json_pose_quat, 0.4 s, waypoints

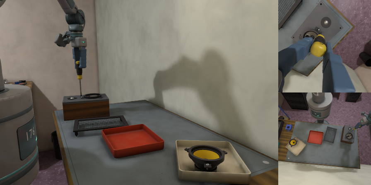R 266 554 1056, 0 0 -100, -57 82 0, 30. Base. Camera 365 -644 1140, 18 96 -19, 98 -19 -2
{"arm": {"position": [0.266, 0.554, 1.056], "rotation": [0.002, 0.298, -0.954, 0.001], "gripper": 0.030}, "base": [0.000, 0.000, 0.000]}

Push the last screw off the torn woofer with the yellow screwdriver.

{"arm": {"position": [0.266, 0.554, 1.068], "gripper": 0.000}}
